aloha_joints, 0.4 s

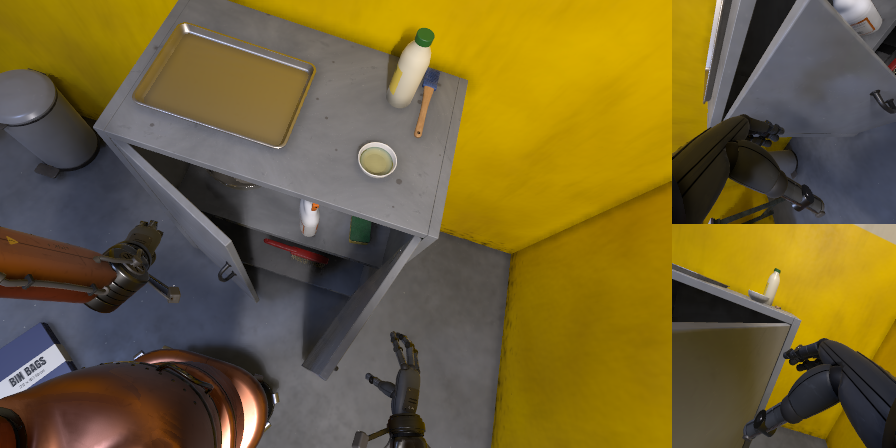R joints 51 41 -23 118 -80 -75 39, 345 -431 833, 48 45 -75, 88 -24 42, 81, tips 13 -10 103, 18 88 105, 4 90 105, -11 90 102. L joints -36 46 -13 130 -98 38 120, 396 77 840, -15 28 -95, -98 -15 11, 81, tips 13 10 103, 18 -89 104, 3 -89 105, -11 -90 102. Torso joints 85. Camera 291 -247 1572, 37 -2 -93, 28 -95 13
[-0.622, 0.798, -0.221, 2.262, -1.709, 0.669, 2.101, 1.00, 0.013, 0.010, 0.103, 0.018, -0.089, 0.104, 0.003, -0.089, 0.105, -0.011, -0.090, 0.102, 0.897, 0.714, -0.393, 2.054, -1.397, -1.313, 0.685, 1.00, 0.013, -0.010, 0.103, 0.018, 0.088, 0.105, 0.004, 0.090, 0.105, -0.011, 0.090, 0.102, 0.085]

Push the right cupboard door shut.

[-0.598, 0.904, -0.210, 2.162, -1.770, 0.659, 2.157, 1.00, 0.013, 0.010, 0.103, 0.018, -0.089, 0.104, 0.003, -0.089, 0.105, -0.011, -0.090, 0.102, 0.887, 0.766, -0.375, 2.103, -1.389, -1.316, 0.575, 1.00, 0.013, -0.010, 0.103, 0.018, 0.089, 0.104, 0.004, 0.089, 0.106, -0.011, 0.090, 0.102, 0.085]
